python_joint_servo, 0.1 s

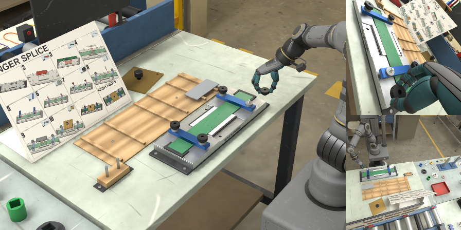R joints 103 10 63 112 32 56 -89, 394 -177 82, 0 -1 -100, 85 52 -1, 22, tips 12 21 105, 20 56 106, 5 56 105. Torso joints 427. Base. Camera -256 1040 953, 53 -62 -58, -77 -64 -2
arm.servo_j([1.799, 0.172, 1.105, 1.952, 0.552, 0.973, -1.548])
arm.gripper.move(0.022)
arm.move_thumb(0.012, 0.021, 0.105)
arm.move_index(0.020, 0.056, 0.106)
arm.move_middle(0.005, 0.056, 0.105)
torso.move(0.427)
base.move(0.000, 0.000, 0.000)

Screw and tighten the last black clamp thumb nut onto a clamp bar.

arm.servo_j([1.586, 0.445, 1.105, 1.713, 0.252, 1.255, -1.687])
arm.gripper.move(0.008)
arm.move_thumb(0.013, 0.032, 0.102)
arm.move_index(0.019, 0.051, 0.104)
arm.move_middle(0.005, 0.050, 0.104)
